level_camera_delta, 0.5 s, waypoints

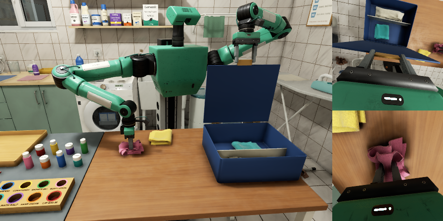R -185 565 870, 1 100 0, 13 0 -99, 21. L 368 138 932, 1 97 -24, -100 0 -5, 70. Base. Camera 1391, 0 39 92, 100 0 0

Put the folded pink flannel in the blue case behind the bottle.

R500502500501500501494 L500499500500501500495 B500500500
